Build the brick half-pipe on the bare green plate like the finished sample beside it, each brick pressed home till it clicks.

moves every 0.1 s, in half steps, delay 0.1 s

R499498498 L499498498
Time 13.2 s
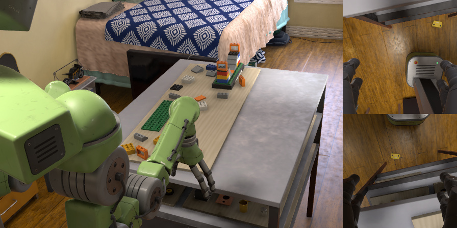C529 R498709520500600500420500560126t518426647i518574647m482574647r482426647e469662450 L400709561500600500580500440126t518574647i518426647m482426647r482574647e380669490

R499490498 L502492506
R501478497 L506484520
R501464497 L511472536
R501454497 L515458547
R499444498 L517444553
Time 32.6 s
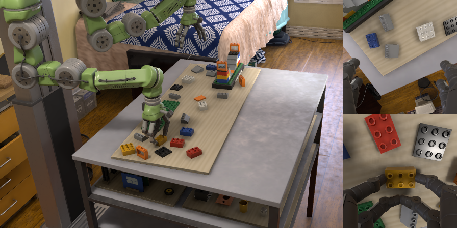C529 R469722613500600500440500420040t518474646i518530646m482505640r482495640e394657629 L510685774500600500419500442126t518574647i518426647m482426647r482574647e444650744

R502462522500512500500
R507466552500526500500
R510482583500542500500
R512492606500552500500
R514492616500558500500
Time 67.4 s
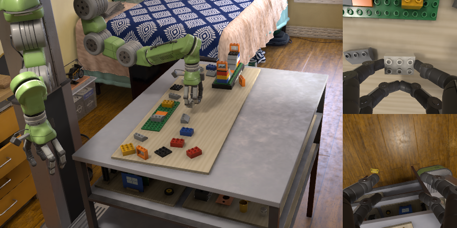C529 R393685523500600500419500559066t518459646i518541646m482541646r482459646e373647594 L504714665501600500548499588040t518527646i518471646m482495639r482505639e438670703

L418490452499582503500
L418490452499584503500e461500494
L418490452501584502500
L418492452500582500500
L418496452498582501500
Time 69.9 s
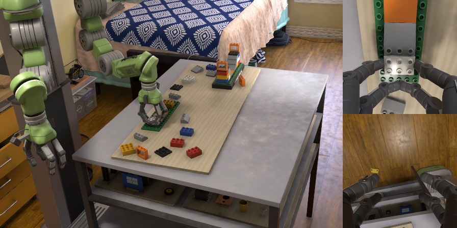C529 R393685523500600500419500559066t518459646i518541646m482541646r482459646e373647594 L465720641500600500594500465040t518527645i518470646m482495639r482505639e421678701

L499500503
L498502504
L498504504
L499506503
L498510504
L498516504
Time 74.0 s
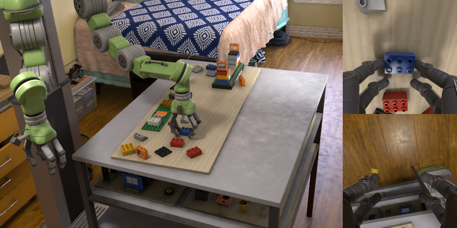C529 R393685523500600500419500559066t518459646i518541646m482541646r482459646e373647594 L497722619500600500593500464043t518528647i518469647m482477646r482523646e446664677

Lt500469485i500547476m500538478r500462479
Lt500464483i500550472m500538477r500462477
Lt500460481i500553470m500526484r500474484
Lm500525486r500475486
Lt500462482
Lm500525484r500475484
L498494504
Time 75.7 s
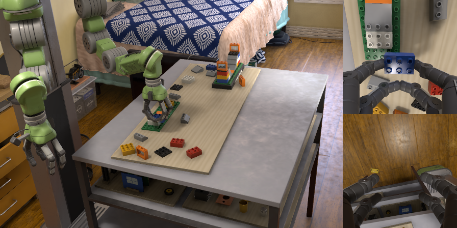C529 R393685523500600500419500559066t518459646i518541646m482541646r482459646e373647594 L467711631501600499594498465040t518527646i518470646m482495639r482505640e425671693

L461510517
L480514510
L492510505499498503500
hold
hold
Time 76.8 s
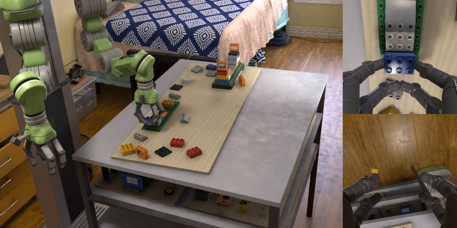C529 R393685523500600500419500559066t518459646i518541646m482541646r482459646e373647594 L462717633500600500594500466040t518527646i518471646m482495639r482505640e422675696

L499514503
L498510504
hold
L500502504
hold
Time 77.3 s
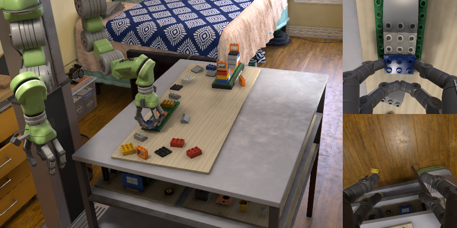C529 R393685523500600500419500559066t518459646i518541646m482541646r482459646e373647594 L462720633500600499594500466040t518527646i518471646m482495639r482505640e421676696

hold
L498502504
L498504504
L499508503
L498512504
L498514504
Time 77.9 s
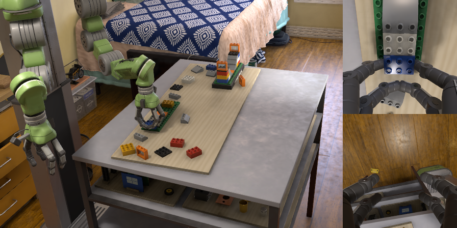C529 R393685523500600500419500559066t518459646i518541646m482541646r482459646e373647594 L462721633500600499594499466040t518527646i518471646m482495639r482505640e421676696

L498518504501500502500
L497520507
L495524508499500503500
L495528508
L495530508
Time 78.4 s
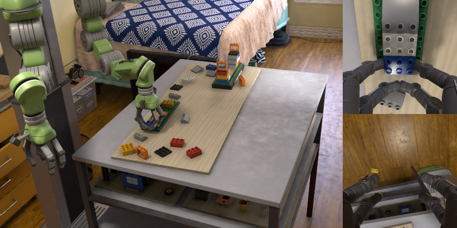C529 R392685523500600500419500559066t518459646i518541646m482541646r482459646e373647594 L462722633500600499594499466040t518527646i518470646m482495639r482505640e422677696

hold
L495528508500500504500
hold
hold
L497520507t500470488i500543482m500520488r500480488
L497512507499500503500t500489498i500516497m500507497r500493497
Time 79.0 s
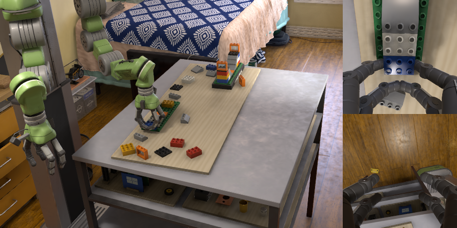C529 R393685523500600500419500559066t518459646i518541646m482541646r482459646e373647594 L462722633500600500594500466040t518527646i518470646m482495639r482505640e422676696

L498506504498500501500t500501500i500500501m500500501r500500501
L498502504t500501500i500499500m500499500r500501500
L498500504t500502499i500499500m500499499r500501499
L498496501t500502500i500499500m500498499r500501499
L496482498500498500500t500505500i500496500m500492501r500508501
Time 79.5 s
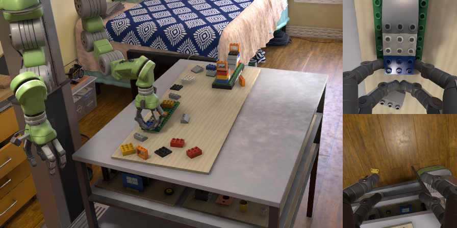C529 R393685523500600500419500559066t518459646i518541646m482541646r482459646e373647594 L462721633500600500594500466046t518530646i518468646m482493640r482507640e422676696

L492466491500494500500t500512501i500489500m500476505r500524505
L480466468499482498500t500516501i500484501m500469506r500531506
L468476445500470500500t500511500i500488500m500473504r500527504
L459484427500460500500t500504500i500495500m500483502r500517502
L455490417498456501500t500499500i500502500m500491501
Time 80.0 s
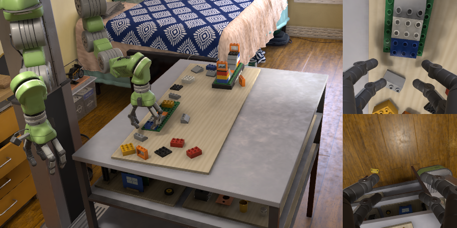C529 R393685523500600500419500559066t518459646i518541646m482541646r482459646e373647594 L457715624500600501598500481076t518545646i518453647m482463646r482537646e422669688

L451494415498454501500i500503500r500504500
L453496418499454498500m500498500r500502500
L457496428499458498500
L464498440497466499500r500501500
L475506461497478499500
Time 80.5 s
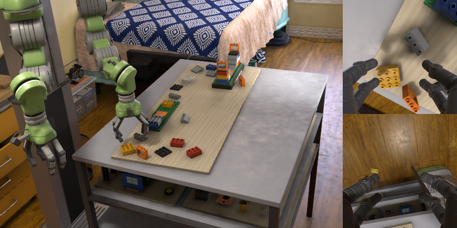C529 R393685523500600500419500559066t518459646i518541646m482541646r482459646e373647594 L445714602501600501598499522072t518544647i518456647m482457647r482543647e420661673

L486512478497488499500
L493510493498494501500
hold
hold
hold
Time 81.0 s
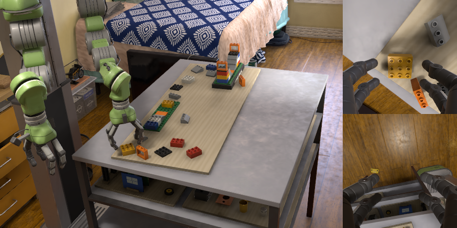C529 R393685523500600500419500559066t518459646i518541646m482541646r482459646e373647594 L442716597500600500595500530072t518544647i518456647m482457647r482543647e420661671

L499520503t500497500i500503500m500503500r500497500
L499536503t500492500i500508500m500508500r500492500
L499534503t500488500i500512500m500512500r500488500
L499518503t500488500i500512500m500512500r500488500
L500508504t500488500i500512500m500512500r500488500
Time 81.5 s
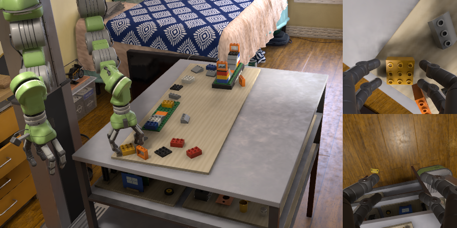C529 R393685523500600500419500559066t518459646i518541646m482541646r482459646e373647594 L442722597500600500595500530054t518534647i518464647m482465647r482535647e420663671

L499500503t500488500i500512500m500512500r500488500
Lt500494498i500509498m500510498r500491498
Lt500480492i500530489m500530488r500472489
Lt500468484i500546476m500547475r500455476
Lt500464482i500549472m500550471r500451472
Lm500549472r500452473
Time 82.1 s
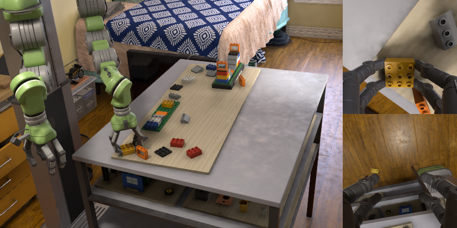C529 R393685523500600500419500559066t518459646i518541646m482541646r482459646e373647594 L443723597500600500595500530041t518528646i518471646m482471646r482528646e420664671

Lt500465483
Lt500466484i500549473r500453474
hold
L499494506
L502478511500502500500e502500503
L507460519500508500500e504498510
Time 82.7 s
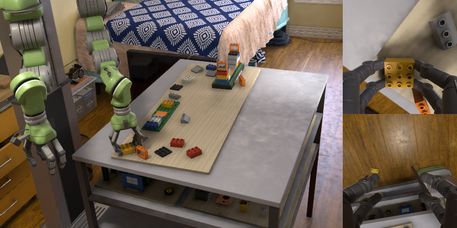C529 R393685523500600500419500559066t518459646i518541646m482541646r482459646e373647594 L443721598500600500596500529040t518527646i518471646m482471646r482528646e420664672

L521454544500518500500
L534460573500530500500
L545472594500540500500
L551480607500546500500
L554486612503550501500t500475488i500543475m500548473r500451473
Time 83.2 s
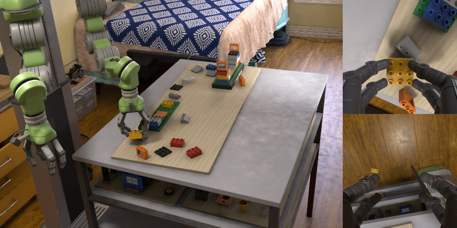C529 R393685523500600500419500559066t518459646i518541646m482541646r482459646e373647594 L452712617500600499600500501028t519520643i518476645m482472646r482529646e421667686

L552490609503550501500
L544492593503542501500
Re501502497 L534496573502532499500e500500540
L523506547502520499500
L510514527502512499500
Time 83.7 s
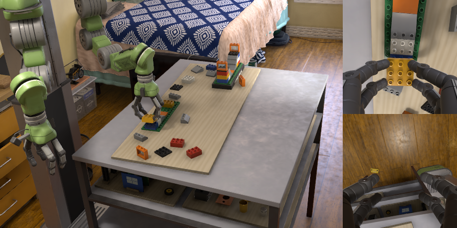C529 R393685523500600500419500559066t518459646i518541646m482541646r482459646e373647594 L463710638500600499595500468028t519520643i518476645m482472646r482529646e421669699

L504512514
hold
hold
hold
L494504499521498489500
L492506495539496480500
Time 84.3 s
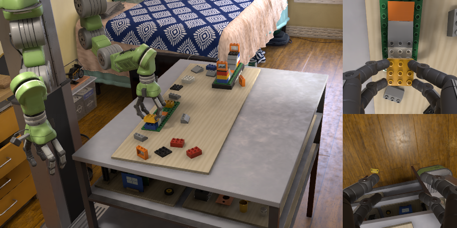C529 R393685523500600500419500559066t518459646i518541646m482541646r482459646e373647594 L464712639501600502594499466028t519520643i518476645m482472646r482529646e421670698

L492506495530496484500
L497504499
L499502503
L499502503
L501502502
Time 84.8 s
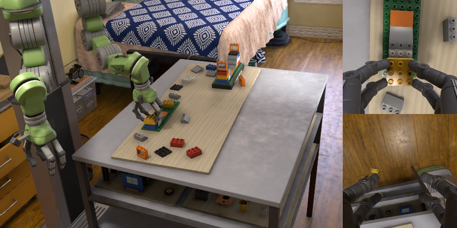C529 R393685523500600500419500559066t518459646i518541646m482541646r482459646e373647594 L463713639510598519595496468028t519520643i518476645m482472646r482529646e420668693

L502502503
L502504503
L499508503
L498514504
L498520504501500502500
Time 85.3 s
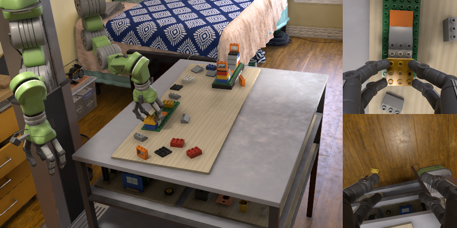C529 R393685523500600500419500559066t518459646i518541646m482541646r482459646e373647594 L463714638511598519594496467028t519520643i518476645m482472646r482528646e421668693

L497526507
L495530508
L495536508502500503500
L495540510
L495540510
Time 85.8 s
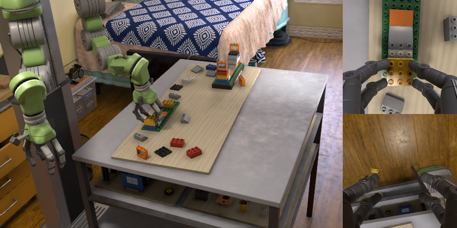C529 R392685523500600500419500559066t518459646i518541646m482541646r482459646e373647594 L463714638511597520594496467028t519520643i518476645m482472646r482529646e421668692

L495540510500498504500
hold
hold
Rt500497500i500502500m500503500r500497500 L498528508498498504500t500480491i500534484m500538483r500461483
L499516506497498502500t500493498i500513497m500514497r500485497
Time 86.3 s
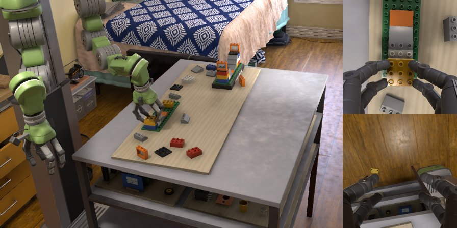C529 R392685523500600500419500559066t518459646i518542646m482541646r482459646e373647594 L463714638511597520594496467028t519520643i518476645m482473645r482529646e421668692

L499508506t500501500i500499500m500500501r500500501
L500502504m500499500r500501500
L500500504t500502500i500497500m500499500r500501500
L500496504494500502500t500504500i500497500m500499499r500502499
L507478512476498511500t500509502i500493501m500496500r500505500
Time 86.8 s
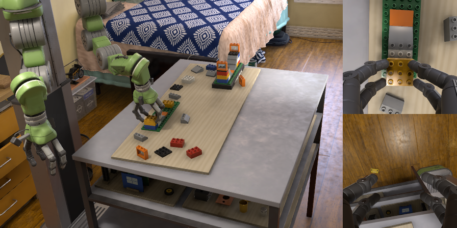C529 R393685523500600500419500559070t518456646i518543646m482543646r482457646e373647594 L464714638510598518594497467032t519522643i518474645m482469646r482532646e421668693

L519462523462494519500t500517503i500486501m500488500r500510500
L542464544469486515500t500515503m500490501
L563478566487480506500r500505500
L577484581498476501500t500505500
R502500503 L584484589500472500500t500502500
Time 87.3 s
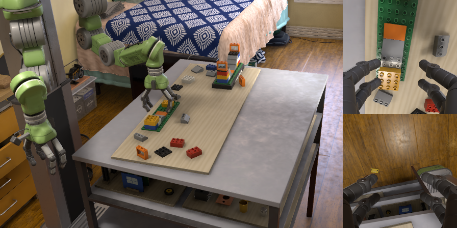C529 R393685523500600500419500559070t518456646i518543646m482543646r482457646e373647594 L476707651500600499598500481063t519539646i518460646m482459647r482541647e424667704

R517504513500494500500 L584484596502470499500
R536508527500488500500 L580484604502470499500
R557512542498482501500 L573482608502470499500
R573518551498476501500 L568482611502468499500
R587522559500472500500e529528524 L563480614502468499500
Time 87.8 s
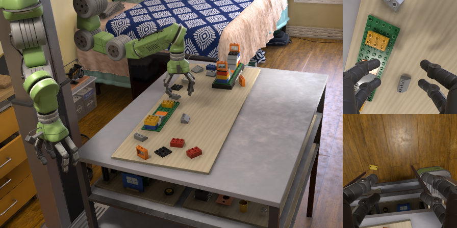C529 R405688530499600499412500548070t518456646i518543646m482543646r482457646e377650598 L497703677500600499600501509064t519540646i518460646m482459647r482541647e432663711

R596524562502470499500 L557482616502468499500e526482531
R599524563502468499500 L549480618502468499500e523482533
R597524564500468500500 L541480621502466499500e521484534
R595526565500468500500 L530482623502466499500e518488536
R597524564501468497500 L522480625501466497500e515484538
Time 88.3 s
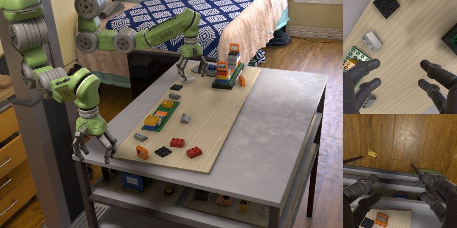C529 R431695546499600500402499521070t518456646i518543646m482543646r482457646e386656605 L510698709500600499592501539064t519540646i518460646m482459647r482541647e438659720

R598524566501468497500 L515480628502466499500e513484539
R597524564501470497500 L507480628502466499500
R599524563501470497500 L500480628502468499500
R599524563499468498500 L491480629502468499500
R597524564499468498500 L483482627502468499500
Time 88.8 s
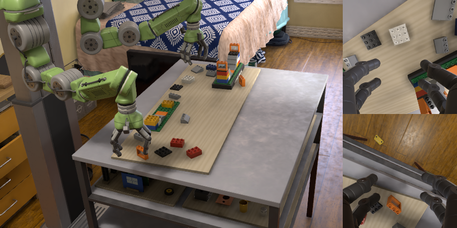C529 R458702563499600500400499492070t518456646i518543646m482543646r482457646e398659608 L513693743500600499576500565064t519540646i518460646m482459647r482541647e440654732

R596524562501468497500 L475482625501468502500
R598524561501468497500 L469482624501470502500
R598524561501468497500 L464480622502470499500
R598524561501470497500 L457482619502470499500
R594522559501470497500 L452482615502472499500
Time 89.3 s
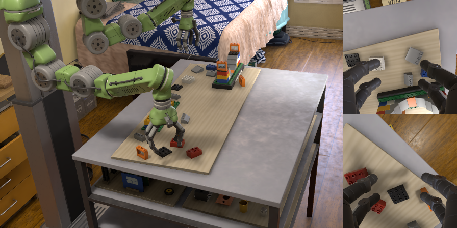C529 R485709580499600500407499463070t518456646i518543646m482543646r482457646e416658611 L505688776500600499554501584064t519540646i518460646m482459647r482541647e439650744

R584520554501472497500 L454484603503476501500
R570518543501478497500 L458486583503480501500
R546520528501486497500 L466490559501486502500
R525522513500492496500 L477492538500490500500
R508516502 L487494517
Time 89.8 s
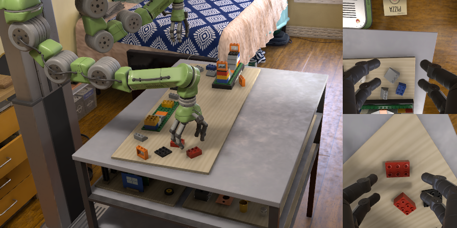C529 R502715591499600500415499447070t518456646i518543646m482543646r482457646e428653614 L496686797500600499540501592064t519540646i518460646m482459647r482541647e438647752

R499504498499498498500
L496498498503500501500
hold
hold
hold
